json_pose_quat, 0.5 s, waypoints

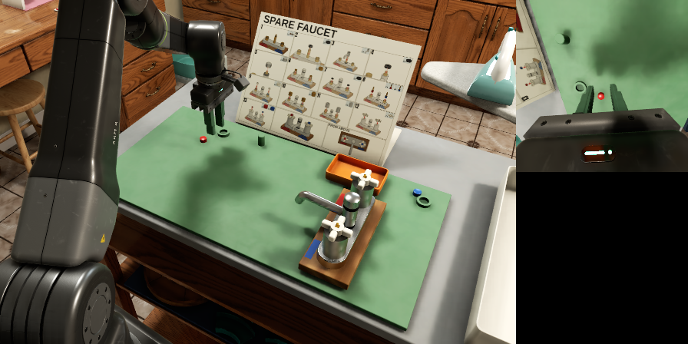R 649 219 82, 0 -1 -100, -100 -7 0, 30. Base. Camera -39 -360 715, 63 41 -66, 55 -84 0
{"arm": {"position": [0.649, 0.219, 0.082], "rotation": [0.003, 0.733, -0.681, 0.003], "gripper": 0.030}, "base": [0.000, 0.000, 0.000]}

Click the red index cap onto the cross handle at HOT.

{"arm": {"position": [0.652, 0.268, 0.045], "rotation": [-0.001, 0.733, -0.681, 0.000]}}
